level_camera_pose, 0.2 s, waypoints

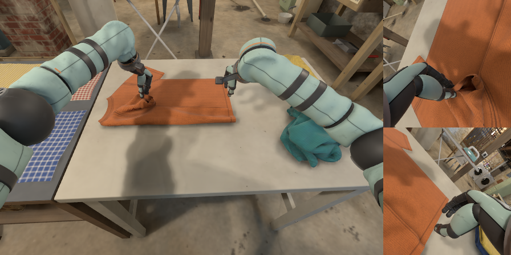R 127 373 464, 0 100 9, -6 -9 99, 26, tips 13 20 104, 18 59 105, 4 59 106. L -163 412 481, -17 93 -31, -44 -36 -82, 0, tips 13 -34 105, 19 -43 106, 3 -43 106. Base. Head -3 35. Camera 441, 1 78 63, 100 -1 0
R532593366500600509494491599026t500500500i500500500m500500500 L459603370483593469456464418000t500500500i500500500m500500500 B500500500 E500500

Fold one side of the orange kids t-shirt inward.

R532593366500600508494492599027 L459603371486595472458468415001t501485494i498509496m501505498 B500499499
